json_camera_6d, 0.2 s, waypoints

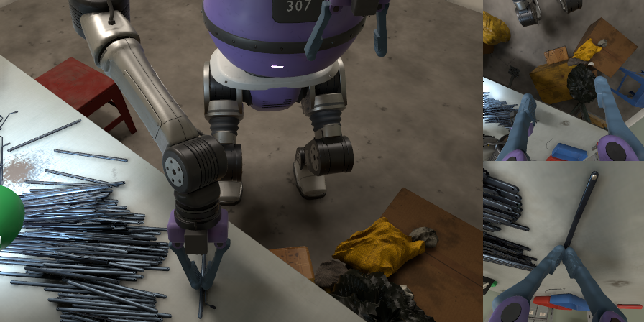R -64 190 693, 0 89 46, 100 0 -1, 0. L 169 -182 697, 0 65 76, 100 -7 5, 100. Camera 669, 0 -65 -76
{"right": {"position": [-0.064, 0.190, 0.693], "rotation": [0.005, -0.459, 0.888, 1.000, 0.000, -0.006], "gripper": 0.000}, "left": {"position": [0.169, -0.182, 0.697], "rotation": [-0.086, -0.760, 0.644, 0.996, -0.067, 0.054], "gripper": 0.100}}

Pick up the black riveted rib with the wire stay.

{"right": {"position": [-0.064, 0.182, 0.712], "rotation": [0.004, -0.467, 0.884, 1.000, 0.001, -0.004], "gripper": 0.000}, "left": {"position": [0.169, -0.181, 0.696], "rotation": [-0.087, -0.761, 0.643, 0.996, -0.068, 0.054], "gripper": 0.100}}
